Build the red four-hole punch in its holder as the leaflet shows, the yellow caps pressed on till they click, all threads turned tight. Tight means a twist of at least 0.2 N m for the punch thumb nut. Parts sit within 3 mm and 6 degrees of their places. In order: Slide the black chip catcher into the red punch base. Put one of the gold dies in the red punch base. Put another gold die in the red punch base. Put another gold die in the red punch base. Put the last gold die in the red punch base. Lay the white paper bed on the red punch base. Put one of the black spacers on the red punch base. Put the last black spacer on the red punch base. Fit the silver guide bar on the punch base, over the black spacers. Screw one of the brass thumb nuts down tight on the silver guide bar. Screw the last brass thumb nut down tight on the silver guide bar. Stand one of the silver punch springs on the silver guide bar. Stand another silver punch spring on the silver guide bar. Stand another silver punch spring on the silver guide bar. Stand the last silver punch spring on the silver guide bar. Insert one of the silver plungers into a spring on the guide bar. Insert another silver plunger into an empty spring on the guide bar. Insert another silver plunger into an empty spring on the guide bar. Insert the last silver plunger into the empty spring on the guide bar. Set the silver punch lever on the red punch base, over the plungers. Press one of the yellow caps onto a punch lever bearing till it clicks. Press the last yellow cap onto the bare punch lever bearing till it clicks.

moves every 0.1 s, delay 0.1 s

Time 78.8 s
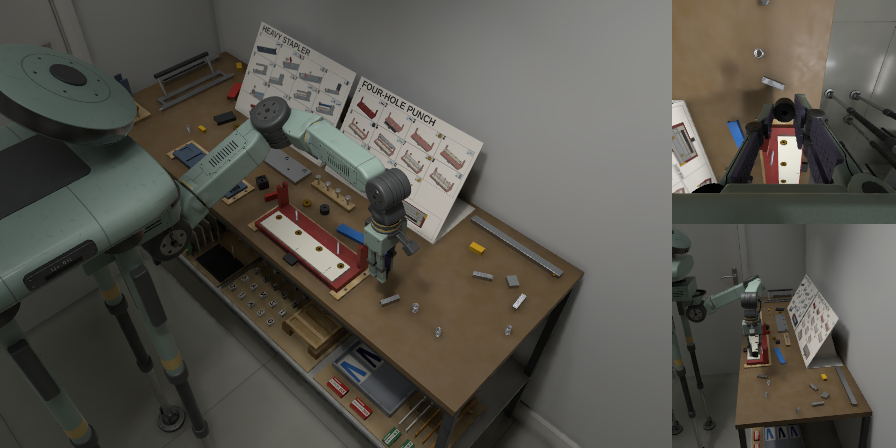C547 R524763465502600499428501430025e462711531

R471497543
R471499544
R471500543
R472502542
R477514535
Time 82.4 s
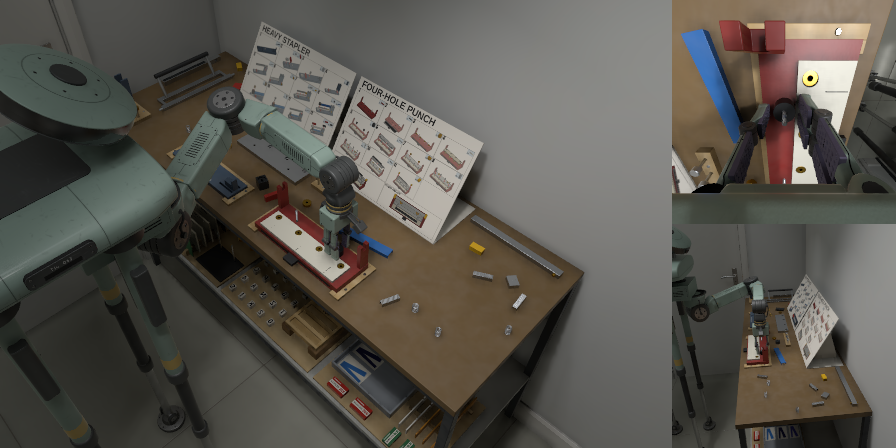C547 R500786500500600500428500430036e431724558

R496463518500491500500
R494465528500486500500
R493472533499483501500
R492481535499481501500
R492487536500480500500
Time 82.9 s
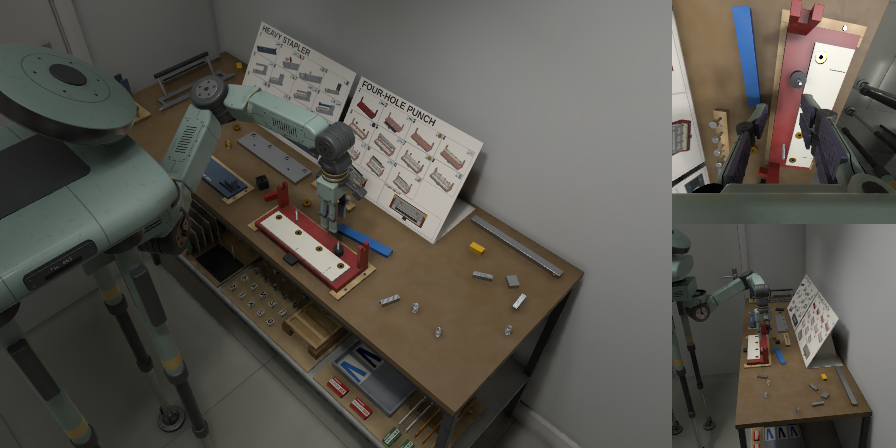C547 R498769510500600499443500418041e422716559

R492495537501481500500
R492504536501481500500
R492513536500481500500
R492519536500481500500
R493527533500483501500
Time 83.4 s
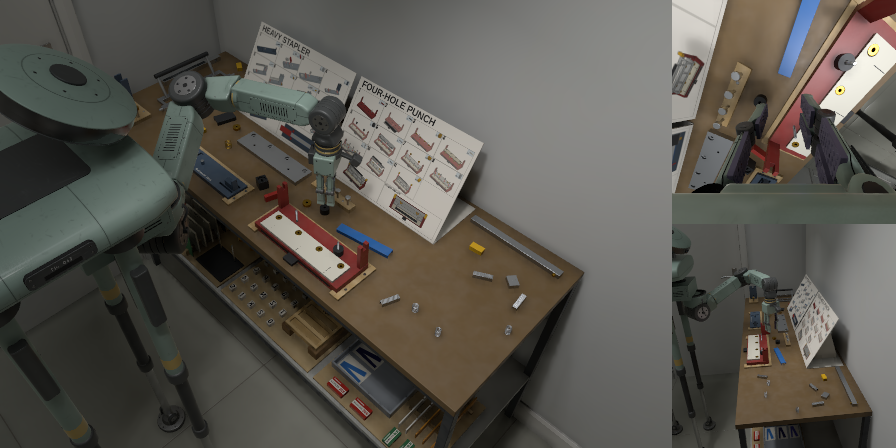C547 R494768530500600499477499403041e408715561

R494536528501486500500
R496538518501491500500
R498533508
R500522501500499500500
R500509499
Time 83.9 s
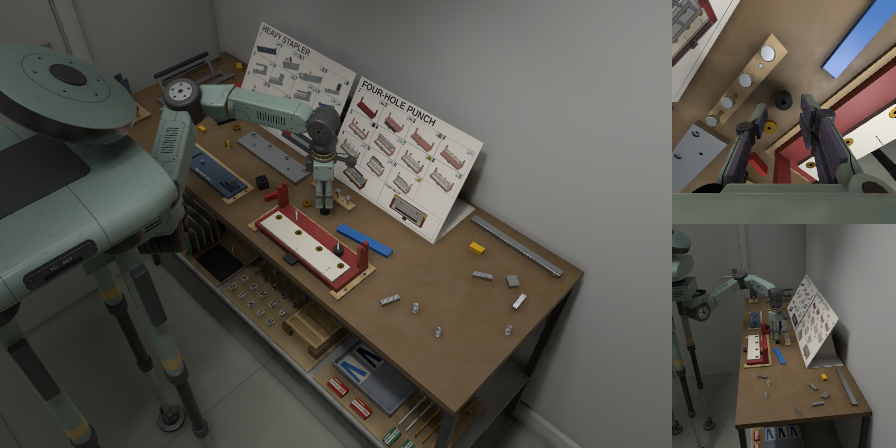C547 R491786543500600500499500400041e403722564

hold
hold
hold
R500505500
R500510501
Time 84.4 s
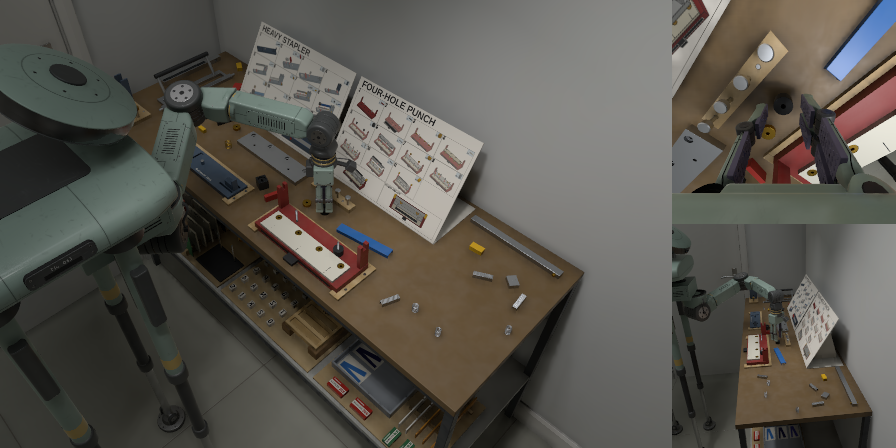C547 R491788543500600500499500400041e403723564

R500511501501500500500
R500510500
R500506499
hold
hold
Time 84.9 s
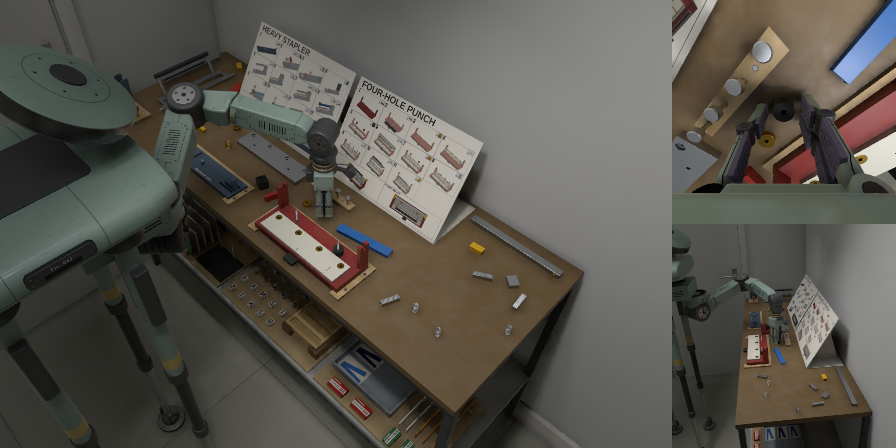C547 R491793543500600500499500400041e404725565

R500500500500500499460
R500500500500500500460
R500500500500500500460
hold
hold
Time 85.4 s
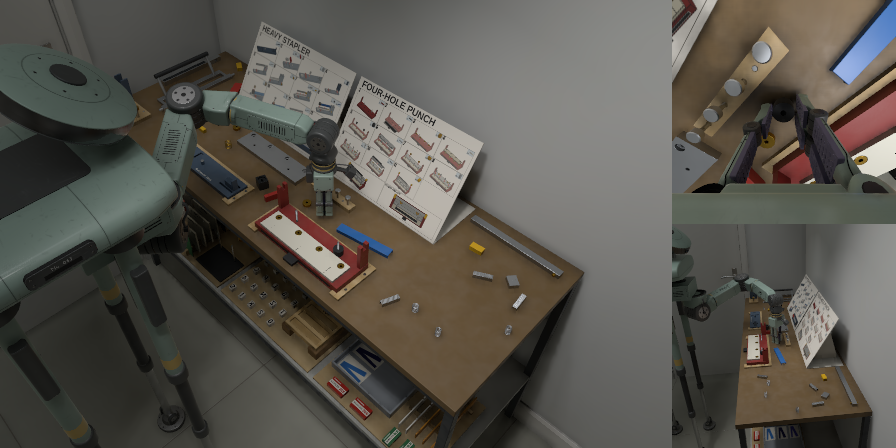C547 R491793543500600500499500400026e403725565

hold
hold
hold
R500487501
R500473500
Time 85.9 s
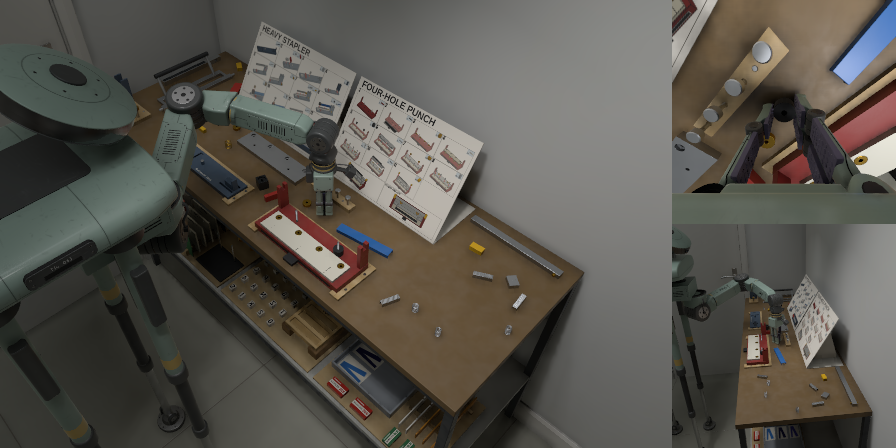C547 R491793543500600500499500400025e403725565

R497461498
R493456495
R482461486
R470472477e477488495
R462483472
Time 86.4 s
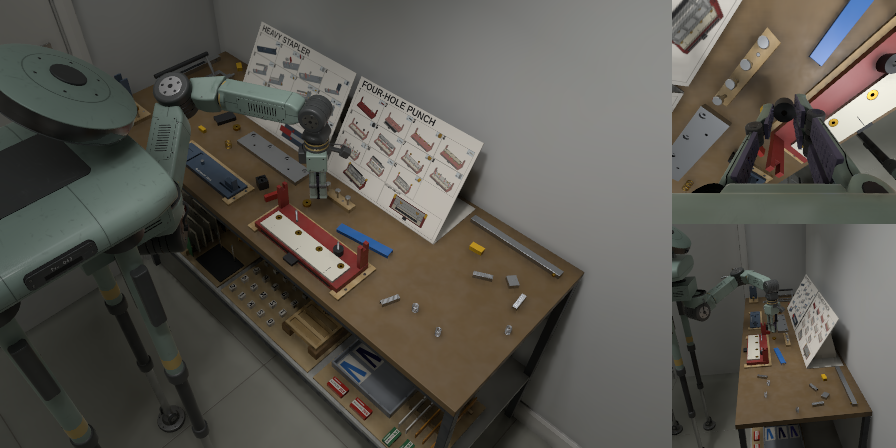C547 R485772538501600501499501400025e399716562

R463493472
R475506481
R488516491
R497514497
hold
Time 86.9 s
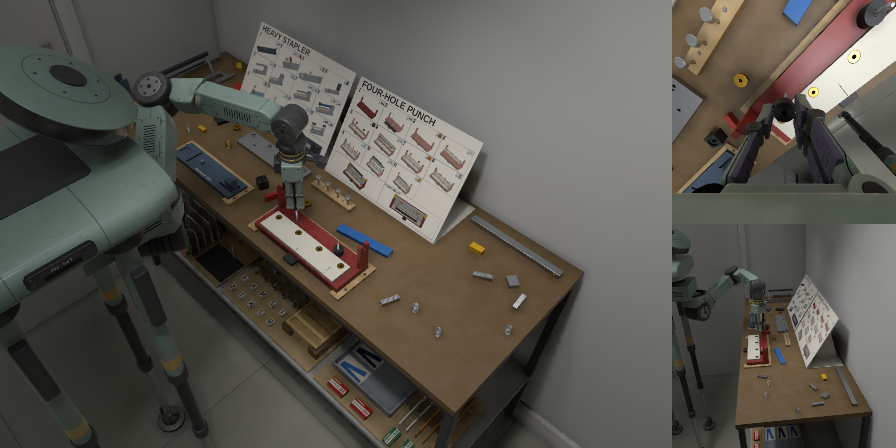C547 R472773529500600501499501400025e388715561

hold
hold
R499504500
R499508500
R500508500
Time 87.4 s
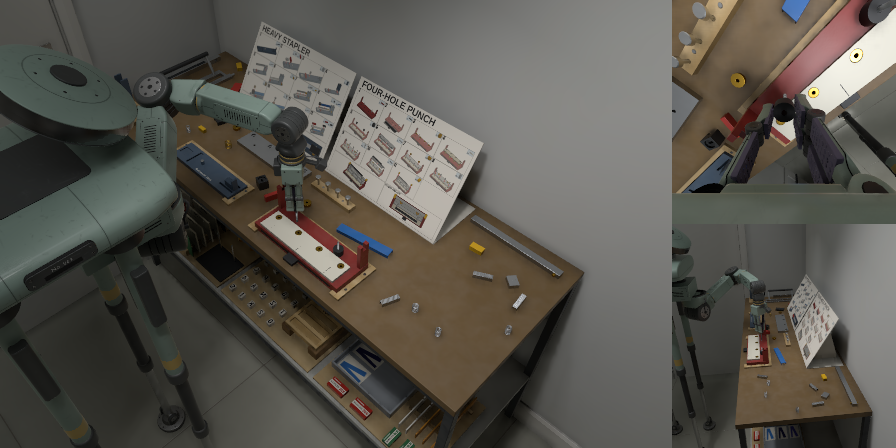C547 R472775528500600500499500400025e388715561

R500507500
hold
R500502500
hold
hold
R500507500
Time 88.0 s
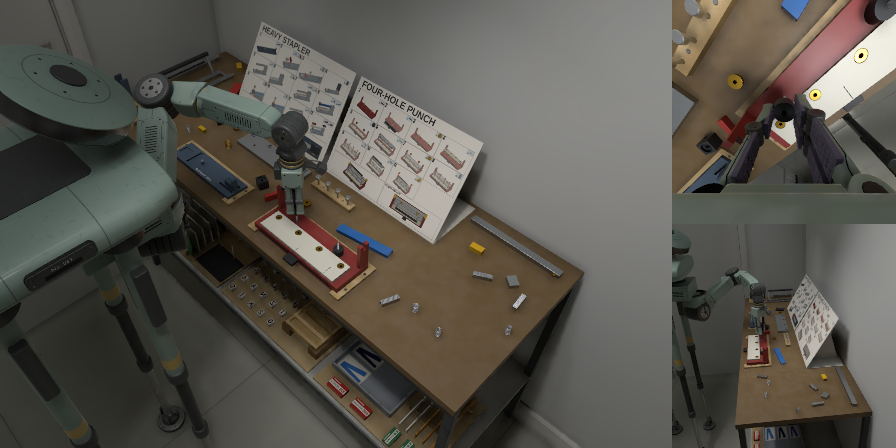C547 R472777528500600500499500400025e388717561

R500515500
R500518500
R500518500
R499515500
R499511500
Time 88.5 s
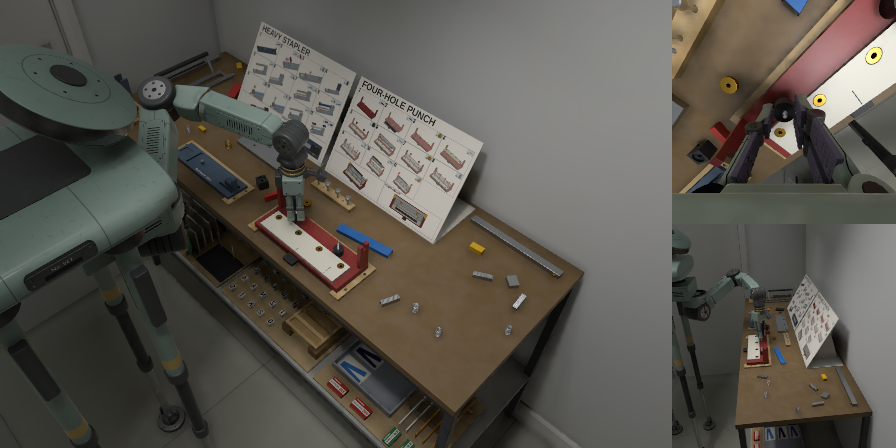C547 R472784528500600500499500400025e388719562

R500505500
hold
hold
R500501500500500500511
hold
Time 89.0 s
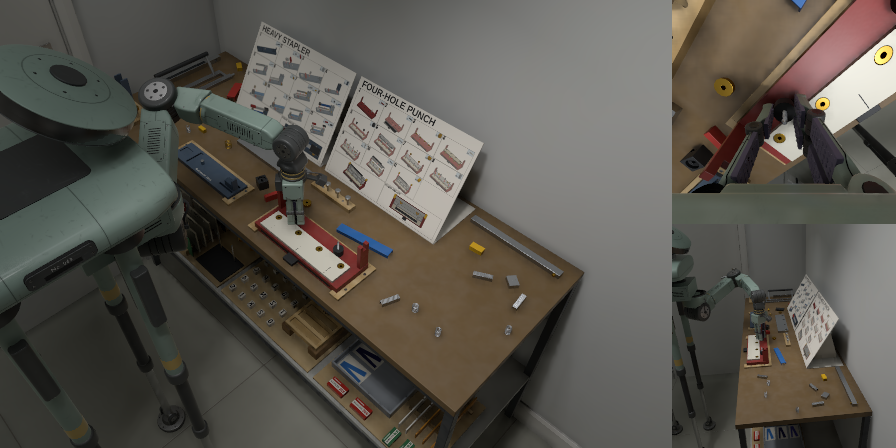C547 R472787528500600500499501400025e388721563

hold
hold
hold
hold
R500493500
R500481500
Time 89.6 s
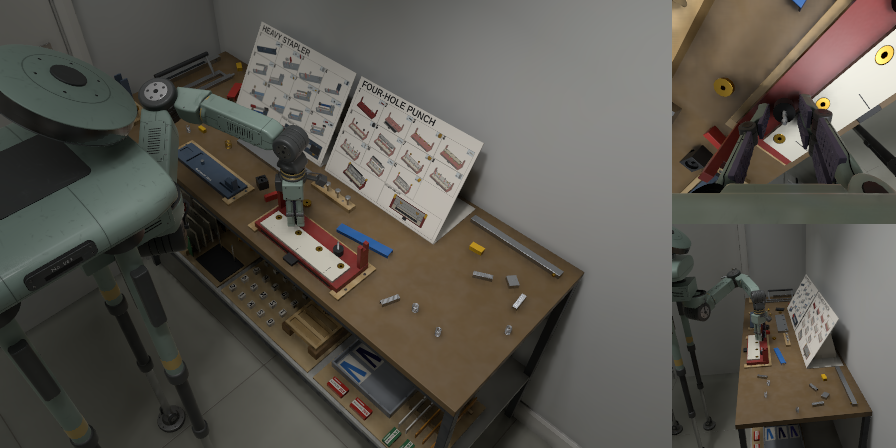C547 R472787528500600500499500400036e388721563

R500467501500499500500
R499456503500498500500
R498459507500494500540
R496473513500487501540
R494487519499483501540e490501499
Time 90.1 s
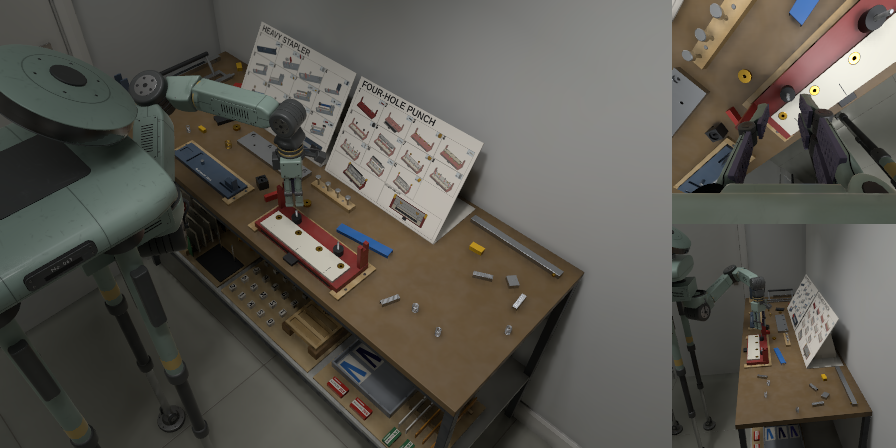C547 R471768530501600501506501400040e386713560

R494496521499482500540e491514504
R494500520500481500500e491511503
R494500519500481500500
R494500520500481500500
R494500521501482500500
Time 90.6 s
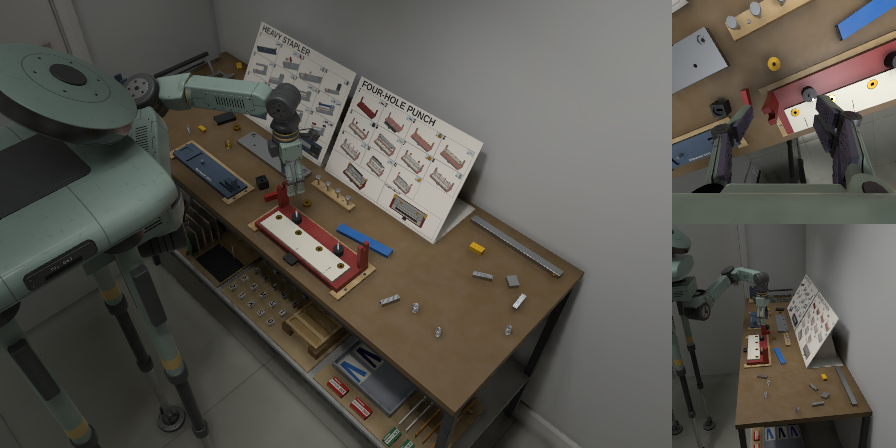C547 R468766541501600500540499408082e380715560

R494500520501482500500
R495500519500482500500
R494500519500482500500
R494501520500482500500
R494501520500482500500
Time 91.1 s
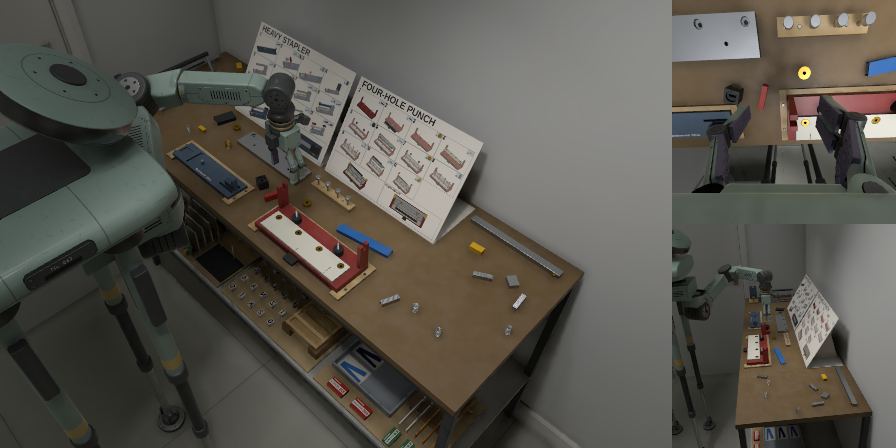C547 R465766552500600500569500428084e375713557

R494501520500482500500
R495502519500482500500e496504500
R495503519500481500500e497514504
R494504519500482500500e497511503
R494504520501482501500e496503500
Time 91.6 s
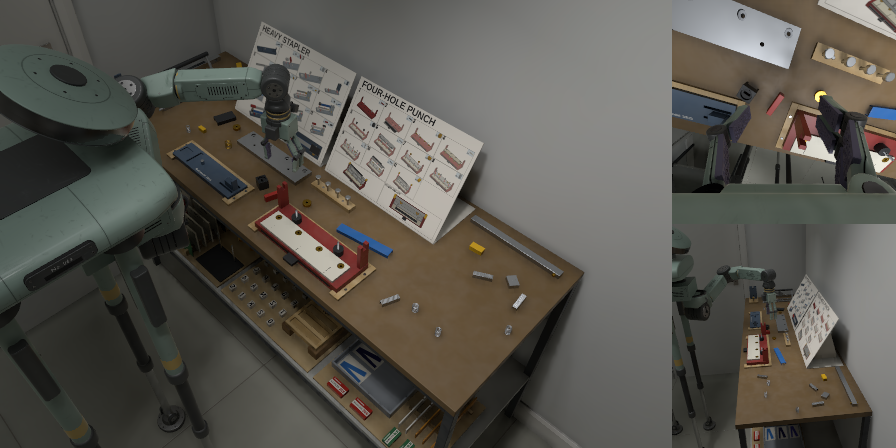C547 R462768563501600499590499456084e372715557

R494504519501482501500
R495505519500482500500
R494505520500481500500
R494505519500482500500
R495505519501482500500
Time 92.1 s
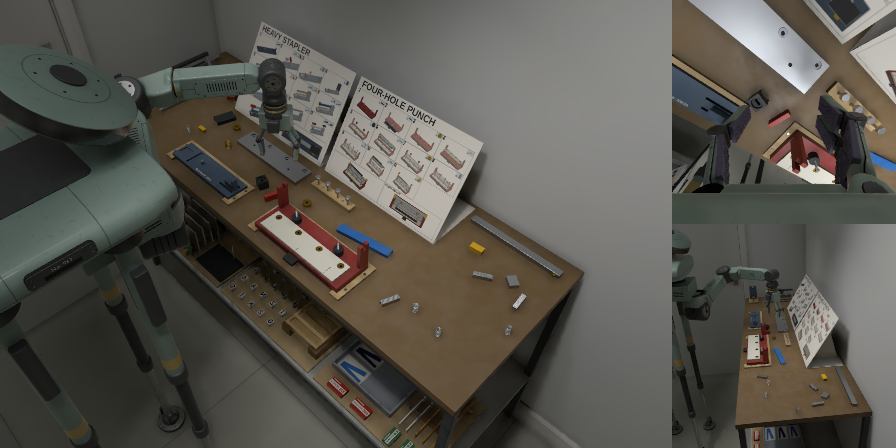C547 R458770574500600499600500490084e370716557

R495505519501482500500
R494506519500482500500
R494506520500481500500
R494505519500482500500
R494505519500482500500
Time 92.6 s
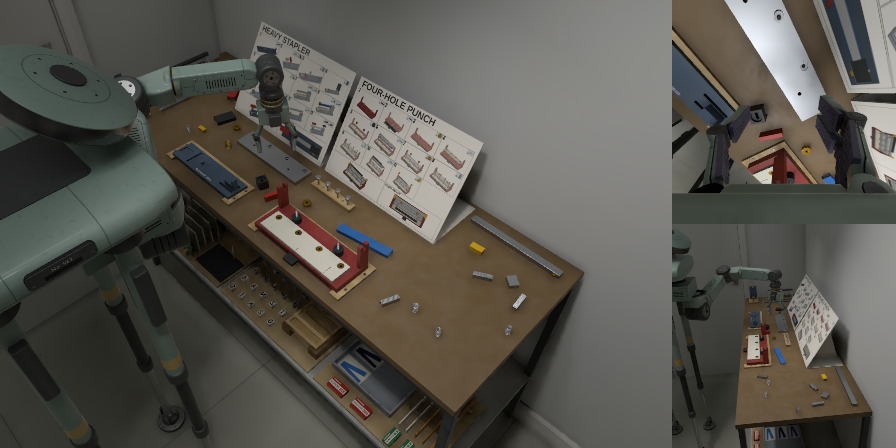C547 R455773585500600500597500525084e370715556

R494505519501482500500
R495505519501482500500
R495505518500482500500
R495505518500482500500
R495513517500484500500
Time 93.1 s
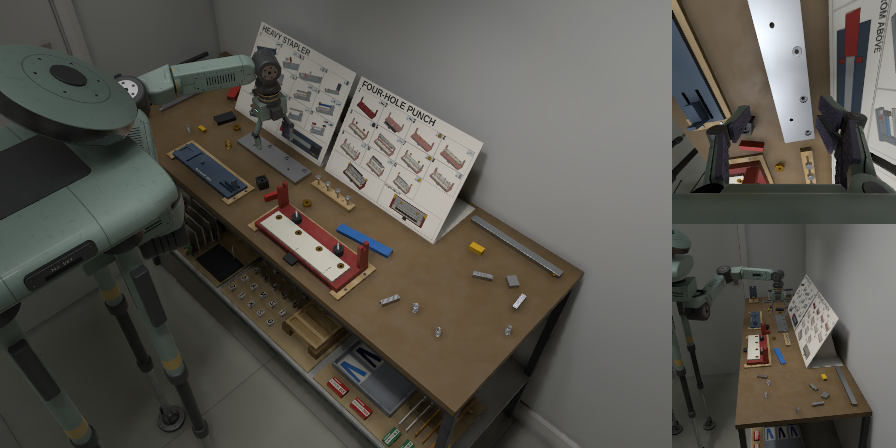C547 R452776595500600499582501557084e370715557

R496526514501487500500
R497533509501491500500
R499529504
R500520501
R500509499500500500500
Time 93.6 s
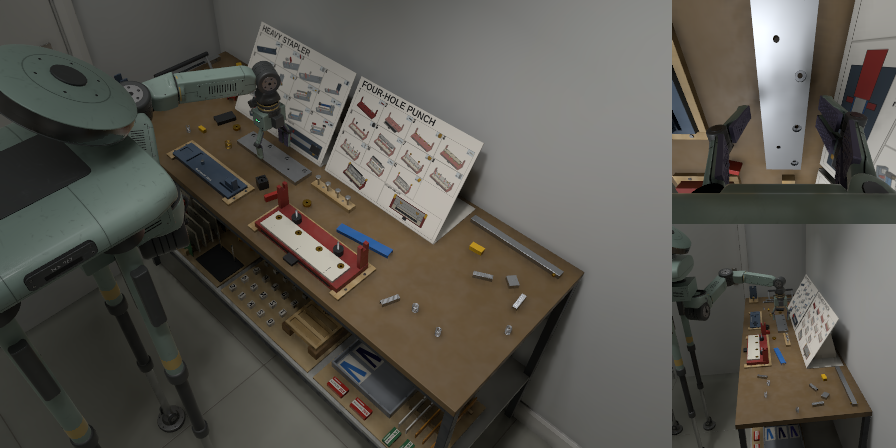C547 R451790600500600500571500570084e371720559

R500501500
hold
R500500500
R500503500
R500507501
R500510501
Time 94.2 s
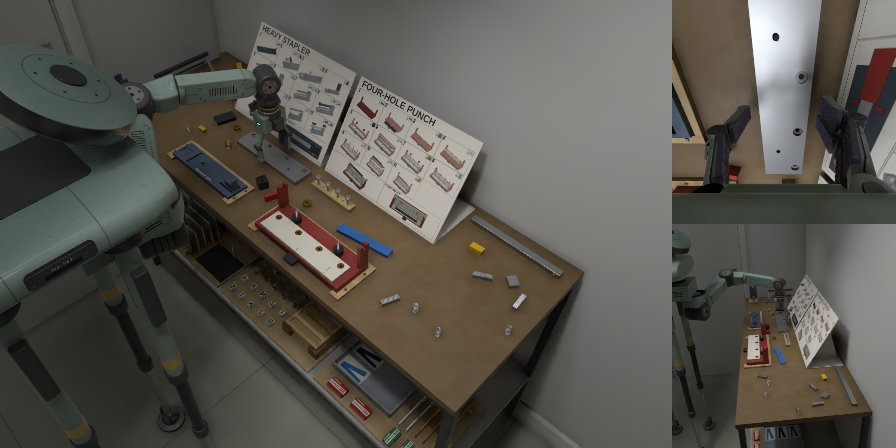C547 R451791600500600500571500570084e371722559

R500511500
R500508500
hold
R500501500
R500500500500500500460
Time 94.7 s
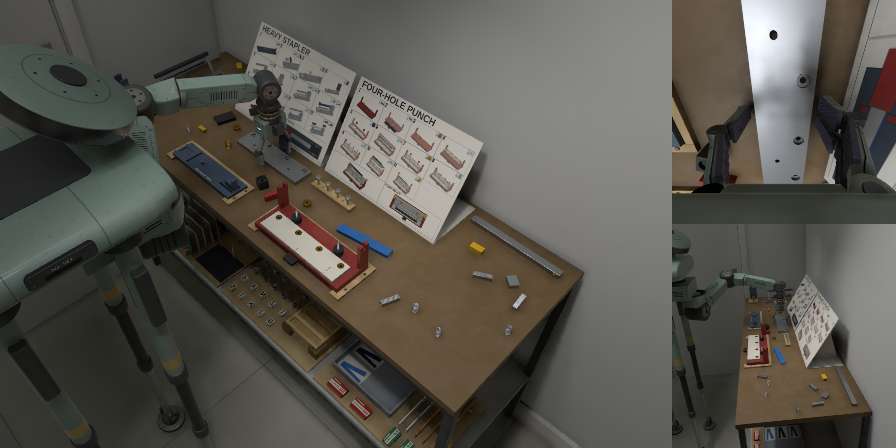C547 R451795601500600500571500570084e371724560

R500500500500500500460
R500500500500500500460
R500500500500500500460
R500500500500500500460
R500500500501500499490
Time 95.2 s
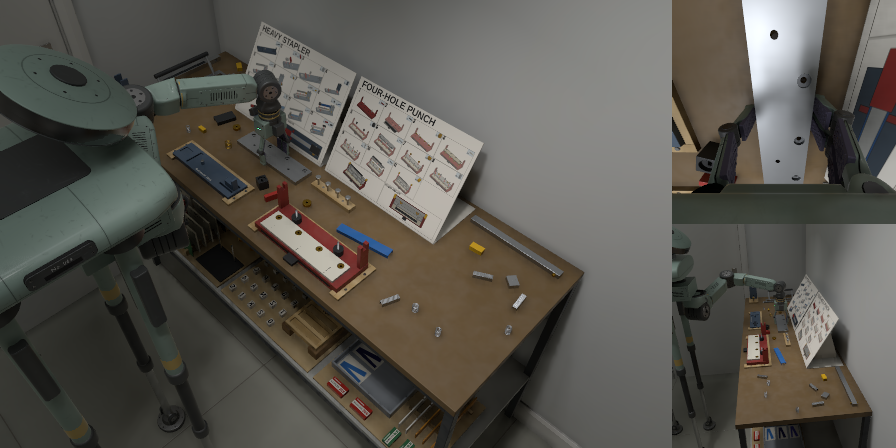C547 R451795600500600499571501570068e371724560

R500500500501500499490
R500500500500500500490
hold
hold
hold
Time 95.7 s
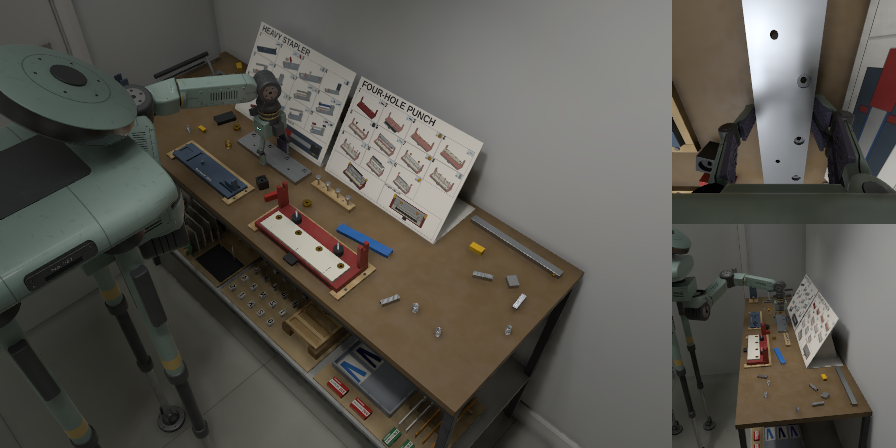C547 R451795600500600500571501570068e371724560

hold
R500487500
R500472500e498491497
R500456500
R500447500
R501445497500503500500
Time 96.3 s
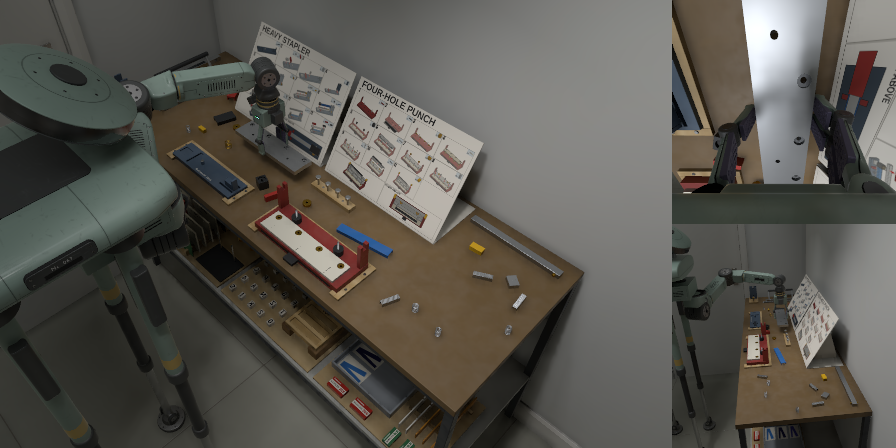C547 R451782600500600500571500570067e370720558

R503449493500507500500e504491498
R505467488500512500500e501503501
R506486484500516500500
R507496482500518500500
R507498481500518500500
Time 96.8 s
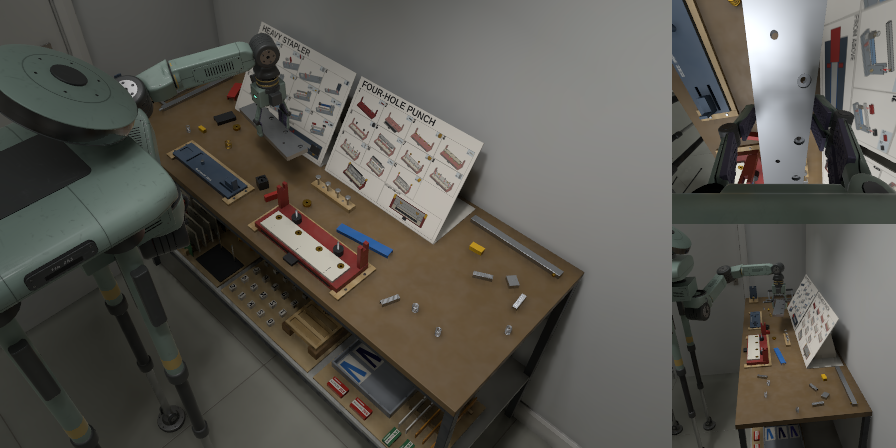C547 R453765595500600500584500554067e371715557

R507498482500518500500
R507498482500518500500
R507498482500518500500
R507497482500518500500
R507497482500518500500
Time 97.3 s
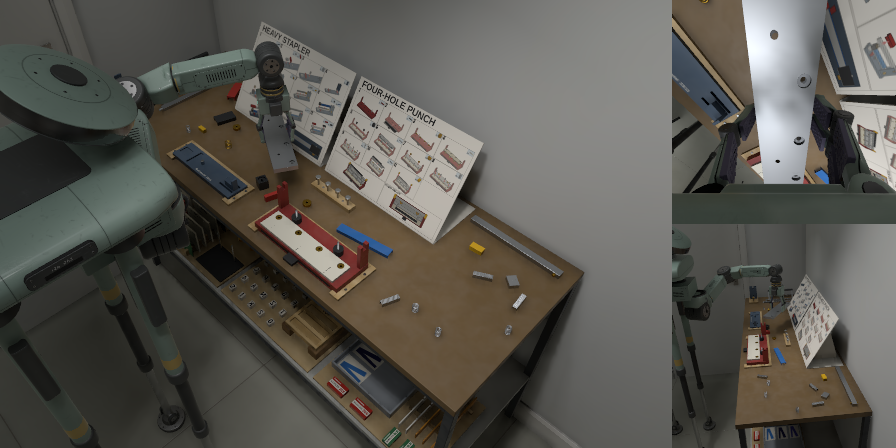C547 R457765585500600501598500521067e371716557

R506498482500518500500
R506498482500518500500
R507498482500518500500
R507498482499518500500
R507498482499518500500e504498501
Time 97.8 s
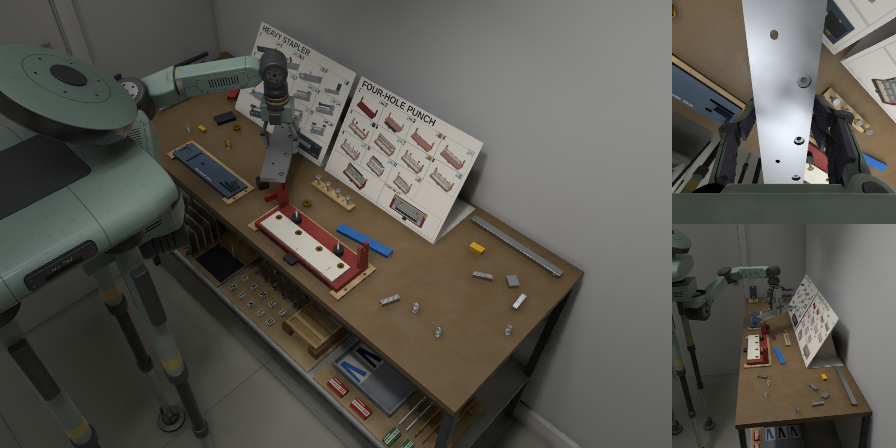C547 R461765575500600501599500485067e372717558

R507498482500518500500e504496500
R506497481500517500500
R507497482500517500500
R507498482500518500500
R507498482500518500500
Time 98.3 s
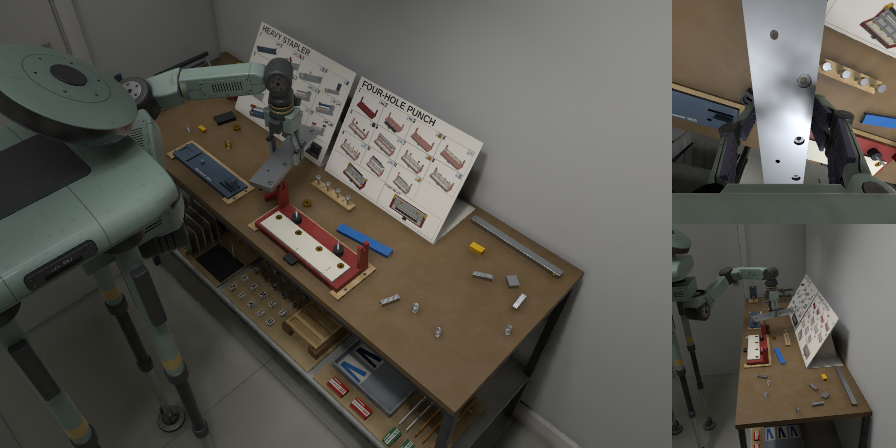C547 R465765565500600500588500452067e375717559

R506498482500518500500
R506498482500518500500
R506498482500517500500
R507498482500518500500
R507498482500518500500
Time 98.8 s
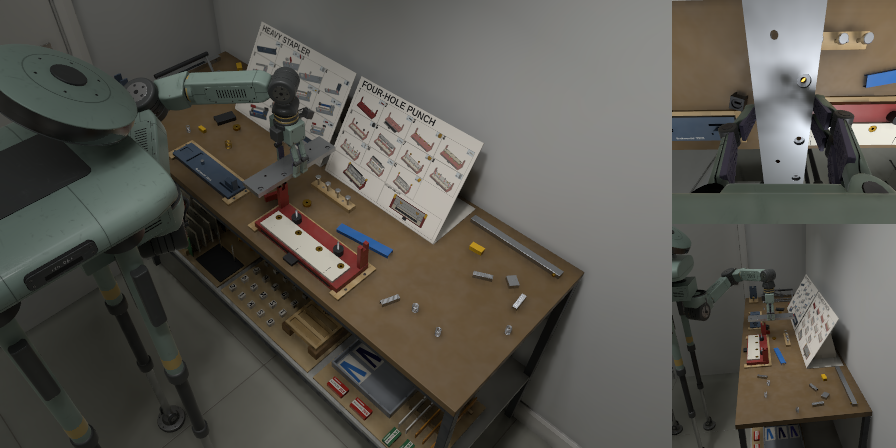C547 R468765555500600500566500425067e378719560

R507497482500518500500
R507497482500518500500
R507498482500517500500
R507498482500518500500
R506498482500518500500
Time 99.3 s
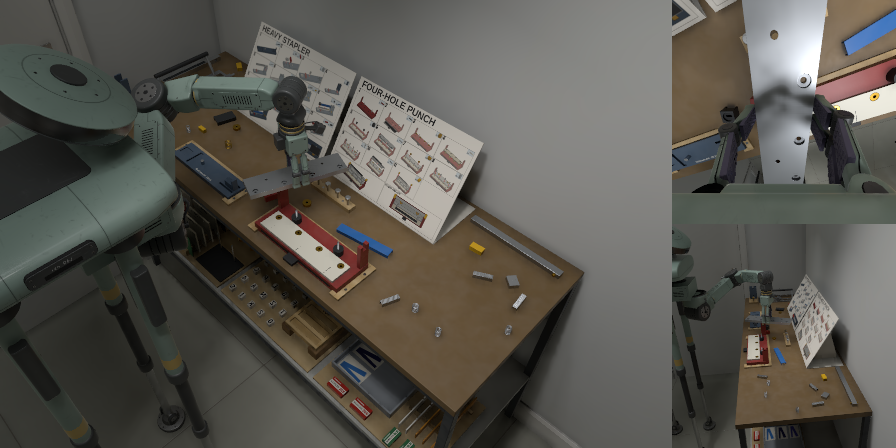C547 R472765545501600500536500407067e384721562

R506498482500518500500
R507498482500518500500
R507498482500518500500
R507497482500518500500
R507497482500518500500
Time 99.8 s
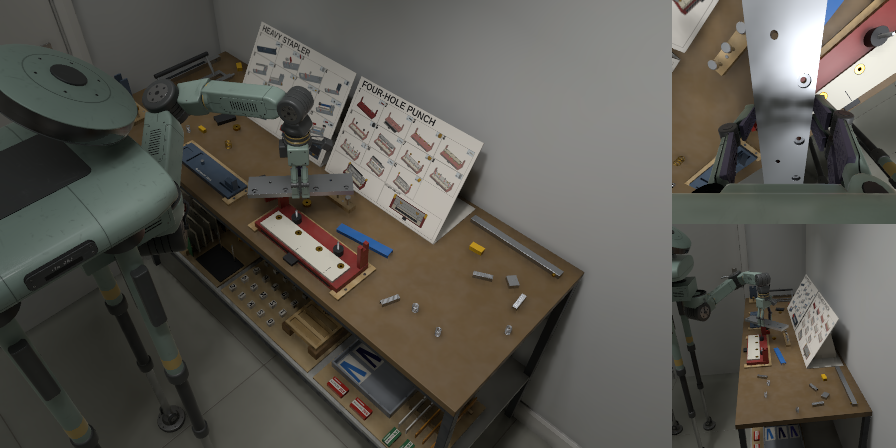C547 R476765535500600501501501400067e391722564

R506498482500518500500e513495499
R506498481500518500500
R506497482500518500500
R507498482500518500500
R507498482500518500500
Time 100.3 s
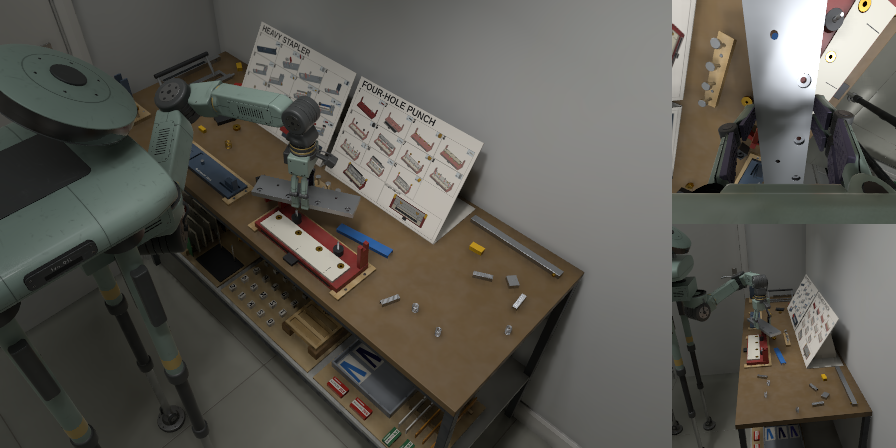C547 R480765525500600501466501406067e399722564

R507498481500518500500
R507498481500518500500
R506499482500517500500e514495497
R506507484500516500500e509490496
R505517486500514500500e509497498
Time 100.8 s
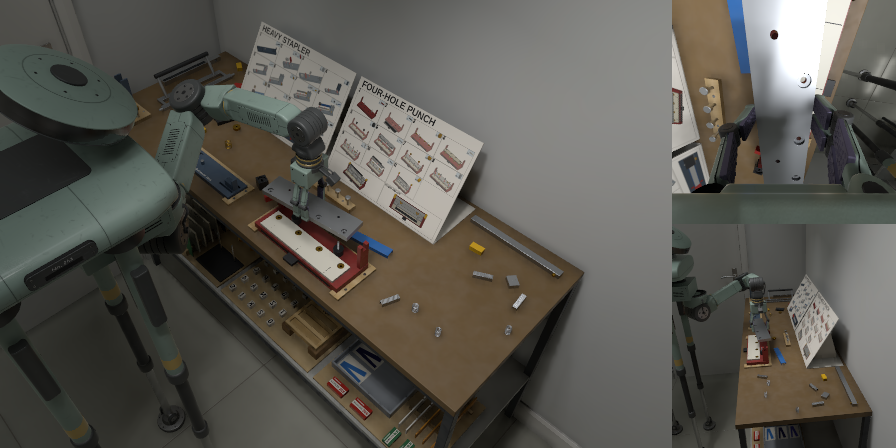C547 R483766515500600501436501423067e408722563

R503522493500507500500e505507502
R501521498e501510503
R499512500e499506502
R499502500500500500500e499502501
Re500499500
